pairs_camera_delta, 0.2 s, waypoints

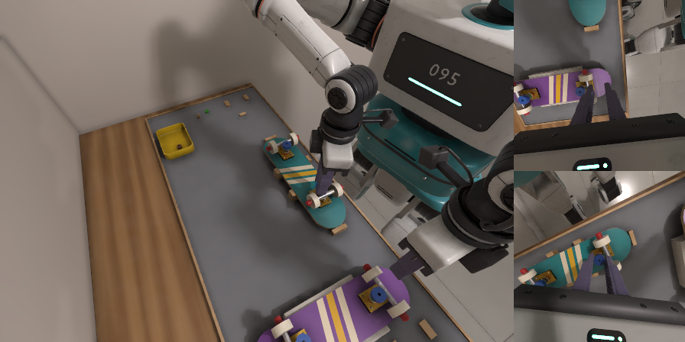R 153 31 601, 2 61 79, -11 79 -61, 24. L 255 162 430, 2 61 79, 90 -36 25, 23. Base. Camera 588, -2 -61 -79

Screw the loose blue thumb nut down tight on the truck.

R: position x=+0 y=+0 z=-1 rotation rx=+0.0 ry=-0.1 rz=-0.1 grip=+5 | L: position x=+0 y=+0 z=+0 | base forward=-1 left=+0 turn_left=+0.0
